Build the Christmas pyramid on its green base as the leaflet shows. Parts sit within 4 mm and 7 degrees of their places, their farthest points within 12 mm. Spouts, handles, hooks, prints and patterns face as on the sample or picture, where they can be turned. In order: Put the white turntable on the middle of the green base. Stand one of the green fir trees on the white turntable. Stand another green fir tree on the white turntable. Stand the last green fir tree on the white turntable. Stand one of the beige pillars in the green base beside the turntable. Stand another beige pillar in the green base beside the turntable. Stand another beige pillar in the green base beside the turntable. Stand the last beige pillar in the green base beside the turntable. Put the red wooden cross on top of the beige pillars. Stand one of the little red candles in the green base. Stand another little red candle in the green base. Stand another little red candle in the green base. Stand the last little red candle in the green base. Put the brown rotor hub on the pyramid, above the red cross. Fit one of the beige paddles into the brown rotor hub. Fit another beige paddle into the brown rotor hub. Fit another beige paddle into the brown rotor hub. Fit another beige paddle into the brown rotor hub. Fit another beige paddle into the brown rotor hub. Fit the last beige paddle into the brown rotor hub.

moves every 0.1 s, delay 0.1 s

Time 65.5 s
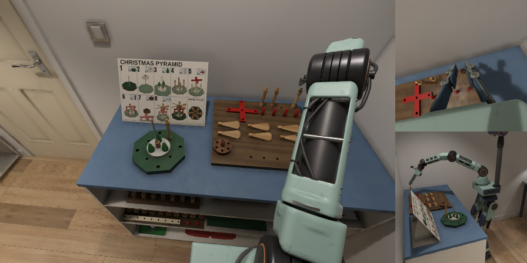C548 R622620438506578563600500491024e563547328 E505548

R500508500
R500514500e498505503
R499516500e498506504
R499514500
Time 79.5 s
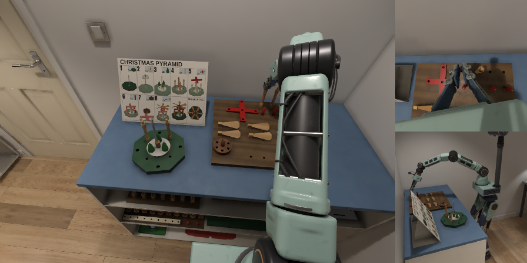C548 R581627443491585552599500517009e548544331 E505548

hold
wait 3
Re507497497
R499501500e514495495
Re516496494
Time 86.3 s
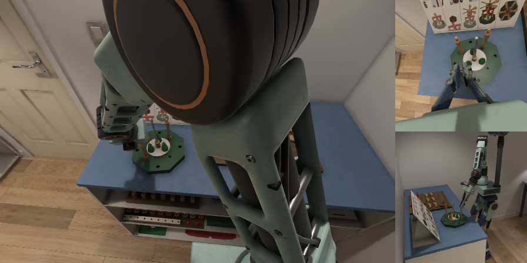C548 R443627358488583554598503517009e499508280 E505548

R500503500
R500499500
hold
hold
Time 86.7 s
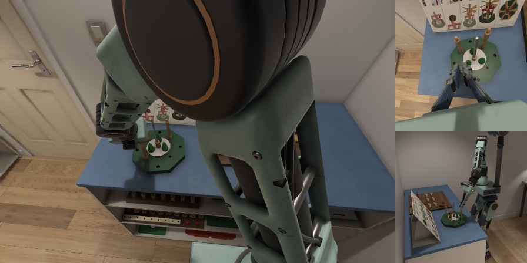C548 R444626357489584553599502517009e501508279 E505548

hold
R500499500500500500515
hold
hold
hold
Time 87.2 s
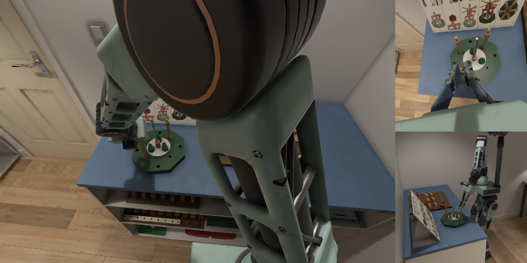C548 R443626357489584553599502517024e501508280 E505548

hold
hold
R501496496
R502491492
R506484489
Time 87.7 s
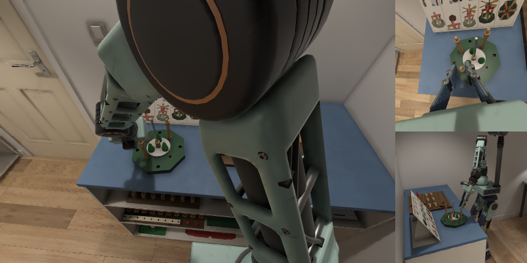C548 R444624356489584553599502517024e502507278 E505548

R512481490
R524484500500501500500
R536490512500502500500
R544496524500503500500
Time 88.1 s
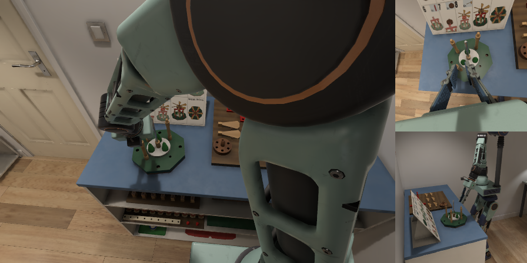C548 R454618356490584553599502516024e511503274 E505548

R550498530500503500500
R552500532499503500500
R555500533500503500500
R554500533500503499500
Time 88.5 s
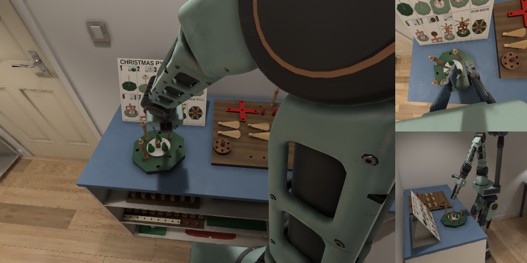C548 R477617370492584553599502512024e518502276 E505548

R553499532500503499500
R553499533500503500500
R554499534501503500500
R554499533501502499500
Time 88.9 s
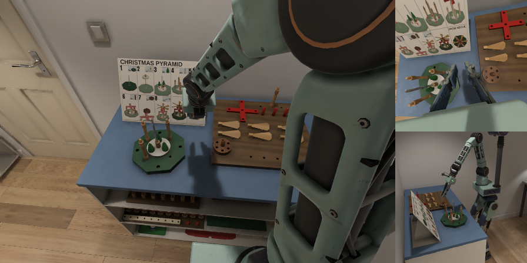C548 R500617384494585553600502507024e526503283 E505548

R553500532500502499500
R554500532500503499500
R554500533501503500500
R554499533501503500500
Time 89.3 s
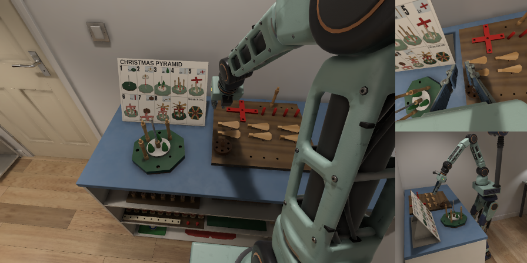C548 R521617397497585553600501504024e533505289 E505548

R556500533500503499500
R554500533500503499500
R553500533501503500500
R554500533501503500500
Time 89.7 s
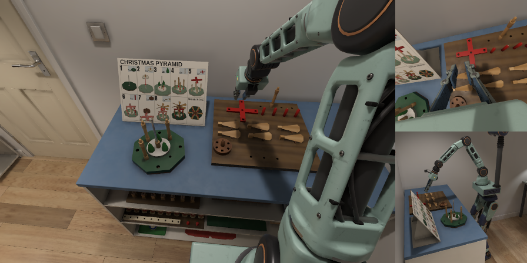C548 R548617413500585553600501499024e549512301 E505548

R555500533
R553500533501503499500
R552500532501503499500
R552500533500503499500
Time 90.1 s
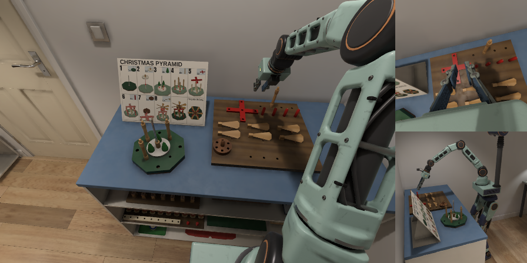C548 R571617427502585553600500495024e561523310 E505548

R553501532500503500500
R544502528501502500500
R535503522502502499500
R522506515
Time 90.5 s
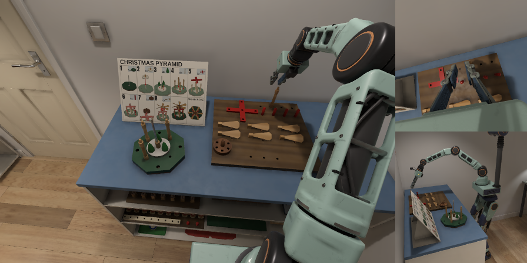C548 R591618439504585553600501492024e569537319 E505548

R512507508501501499500
R504504503
hold
hold
